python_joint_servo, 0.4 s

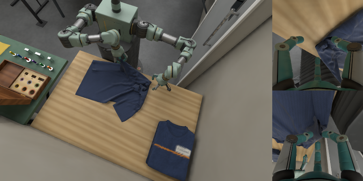R joints 105 -4 -80 113 -109 101 102, 288 137 964, 0 17 -99, -97 26 4, 30, tips 0 -23 147, 20 11 147, -20 12 146. L joints 103 92 -95 110 -111 109 -25, 348 468 890, 7 -24 -97, 98 -16 10, 85, tips 0 50 147, 44 -25 147, -44 -25 146. Torso joints 256. Base. Camera 774 414 1822, -32 -8 -94, -36 93 4
right.servo_j([1.827, -0.062, -1.396, 1.969, -1.903, 1.762, 1.782])
right.gripper.move(0.030)
right.move_thumb(0.000, -0.023, 0.147)
right.move_index(0.020, 0.011, 0.147)
right.move_middle(-0.020, 0.012, 0.146)
left.servo_j([1.793, 1.601, -1.651, 1.928, -1.935, 1.899, -0.436])
left.gripper.move(0.085)
left.move_thumb(0.000, 0.050, 0.147)
left.move_index(0.044, -0.025, 0.147)
left.move_middle(-0.044, -0.025, 0.146)
torso.move(0.256)
base.move(0.000, 0.000, 0.000)

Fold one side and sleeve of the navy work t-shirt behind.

right.servo_j([1.809, -0.050, -1.437, 1.901, -1.913, 1.742, 1.703])
right.move_middle(-0.020, 0.012, 0.147)
left.servo_j([1.834, 1.535, -1.588, 1.887, -2.011, 2.060, -0.476])
left.gripper.move(0.086)
left.move_index(0.044, -0.025, 0.146)
left.move_middle(-0.044, -0.026, 0.146)
